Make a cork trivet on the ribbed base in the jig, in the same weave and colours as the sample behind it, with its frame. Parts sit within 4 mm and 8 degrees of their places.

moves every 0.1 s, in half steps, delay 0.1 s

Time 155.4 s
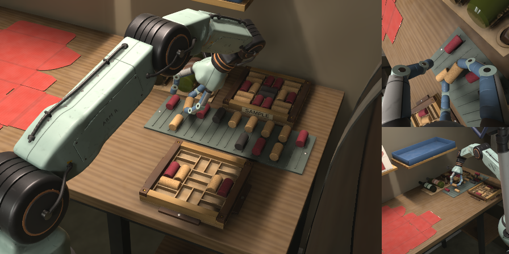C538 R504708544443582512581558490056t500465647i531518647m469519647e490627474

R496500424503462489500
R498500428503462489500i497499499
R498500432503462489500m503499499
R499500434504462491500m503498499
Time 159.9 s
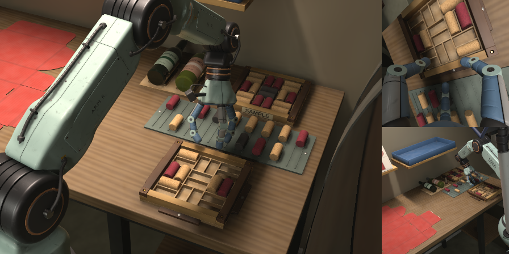C538 R524710505500588452478546586068t500458646i536521647m464521646e481612472

R559500524491464489500
R559500524490464487500
R560500526490464487500
R561500527492464486500
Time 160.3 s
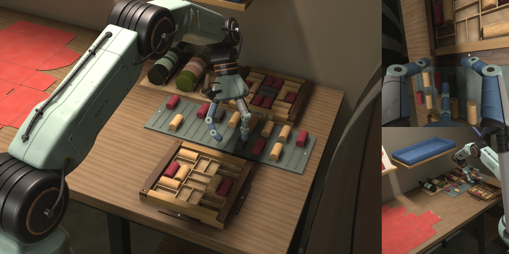C538 R538709510520583449460555573068t500458646i536521647m464521646e482621477

R566500527492462486500
R567500529493462488500
R571502529497464490500
R573502528500464496500
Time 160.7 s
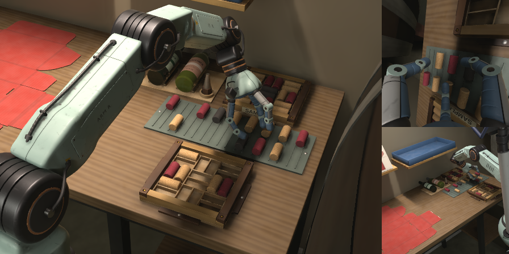C538 R553709517541578452447563557068t500458646i536521647m464521646e483628479

R569504525502464499500
R563506522502466499500
R548506516502466499500
R533506514502466499500
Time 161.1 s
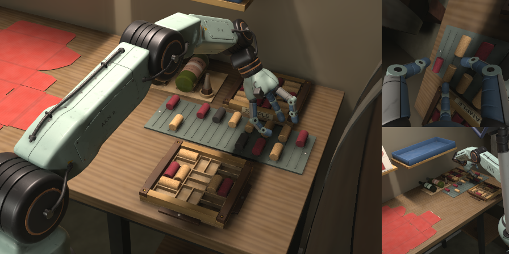C538 R568710523554577465435564541068t500458646i536521647m464521646e487633478

R516502507502478499500
hold
hold
hold
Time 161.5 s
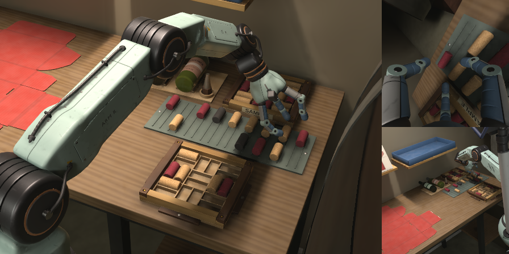C538 R572710525559577474430564530068t500458646i536521647m464521646e488630477

R503516501
R505530502500502500500t500505500i496498500m504497500
R505528502
R503518501t500505500i496498500
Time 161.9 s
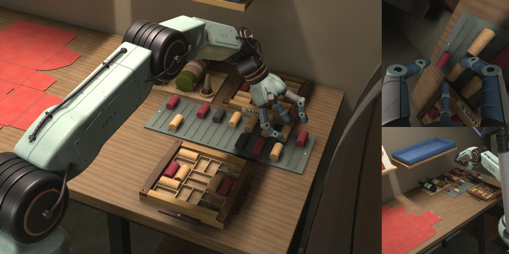C538 R573714525559577474430564531067t500459646i536521647m464521646e489633477

R500508500t500501500i499499500m501500500
Rt500504499i494497499m505497499
Rt500502500i498499500m502499500
Rt500505499i494496499m506497499
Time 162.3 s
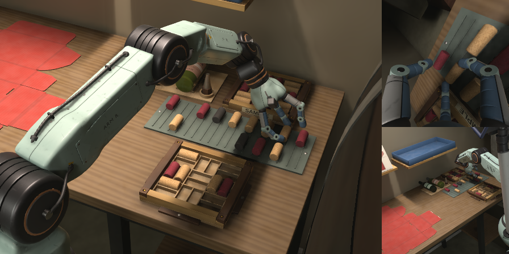C538 R573716525559577474430564531058t500464646i532519646m468519646e489635478

Rt500508498i489494497m511494497
R500498500t500511497i484491495m516491495
R500488500t500497501i500502500m500501500
R499474498500502500500t500493502m500504501
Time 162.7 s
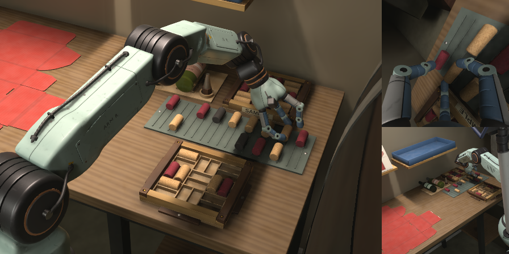C538 R573716525559577474430564531047t500472644i530514646m470514646e489634478

R492468491504512503500i500506501
R484470484507524505500m501503501
R470478471508532507500i499502500
R454486459508536507500i498501500m502501500
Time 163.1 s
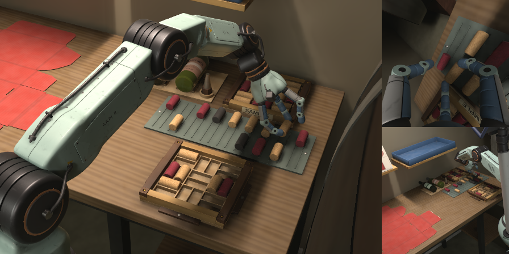C538 R571710523555578471432562539056t500466646i532519647m468518647e489631477

R445492451510538506500
R441498448510538506500i498500500
R443500447510536506500i498499499m503499499
R445500451511536503500
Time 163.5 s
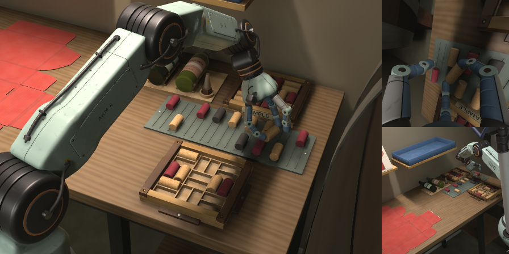C538 R560708513542583464444555561057t500465646i531520647m468519647e486619473

R448500453511538503500i497498499
R450500457511538503500m503499499
R454500459511538503500i497498500m503498500
R455500461513538502500
